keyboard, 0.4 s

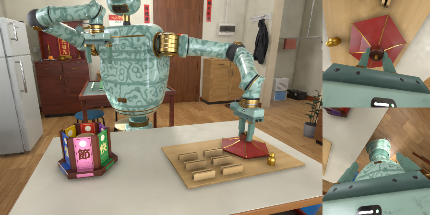R -286 67 1012, 0 100 0, -89 0 45, 110. L 327 340 777, -1 100 0, -33 0 94, 35. Base. Camera 403, 0 28 96, 100 0 0

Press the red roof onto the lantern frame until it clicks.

L> r12 w1 x35
